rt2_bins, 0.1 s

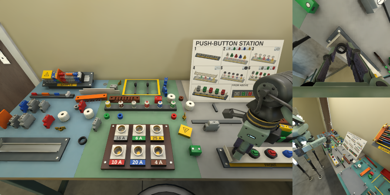R 526 -185 63, -6 -13 -99, 92 -39 0, 30. Base. Camera 232 31 484, 67 27 -69, 38 -93 0

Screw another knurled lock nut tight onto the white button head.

0 128 128 127 128 128 128 211 128 128 128
